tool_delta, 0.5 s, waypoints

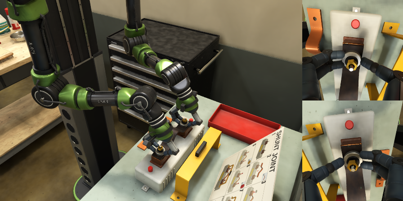R 17 710 581, -2 100 2, -81 -3 59, 29, tips 0 -25 129, 12 22 130, -12 22 130. L 123 710 727, -3 100 1, 81 3 -58, 29, tips 0 23 129, 12 -23 130, -12 -23 130. Base. Camera 1683, -2 62 78, 100 2 0

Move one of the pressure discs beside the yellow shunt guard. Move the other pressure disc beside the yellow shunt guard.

R500500492500500500485t500506497i500497499m500496499 L500500493500500500485t500493496i500505498m500506498 B500500500
